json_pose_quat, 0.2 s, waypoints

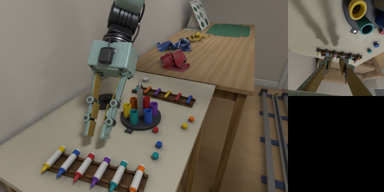R 791 138 78, -13 69 -71, -98 -19 0, 31. Camera 497 432 407, 40 -77 -50, -89 -45 -2
{"arm": {"position": [0.791, 0.138, 0.078], "rotation": [0.242, -0.713, 0.590, 0.292], "gripper": 0.031}}

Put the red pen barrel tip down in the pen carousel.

{"arm": {"position": [0.792, 0.135, 0.065], "rotation": [0.249, -0.705, 0.597, 0.291]}}
